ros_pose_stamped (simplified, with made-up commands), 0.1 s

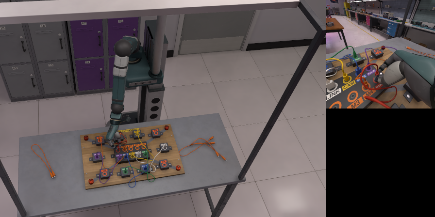R 251 553 75, -30 47 -83, 86 51 -2, 1, tips 14 34 124, 17 57 125, 6 44 65. Base. Camera 455 1681 1846, -24 -59 -77, -96 26 10
pose: {position: {x: 0.2514, y: 0.5525, z: 0.0751}, orientation: {x: -0.479, y: -0.829, z: -0.135, w: 0.257}}
gripper: {position: 0.0012}
thumb: {thumb_x: 0.0140, thumb_y: 0.0341, thumb_z: 0.1236}
index: {index_x: 0.0167, index_y: 0.0565, index_z: 0.1253}
middle: {middle_x: 0.0065, middle_y: 0.0441, middle_z: 0.0646}
base: {forward: 0.0000, left: 0.0000, turn_left: 0.000}

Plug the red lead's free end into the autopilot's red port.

pose: {position: {x: 0.2511, y: 0.5525, z: 0.0713}, orientation: {x: -0.479, y: -0.829, z: -0.135, w: 0.257}}
gripper: {position: 0.0000}
thumb: {thumb_x: 0.0148, thumb_y: 0.0392, thumb_z: 0.1225}
index: {index_x: 0.0175, index_y: 0.0507, index_z: 0.1234}
middle: {middle_x: 0.0065, middle_y: 0.0441, middle_z: 0.0647}
base: {forward: -0.0001, left: 0.0000, turn_left: 0.000}
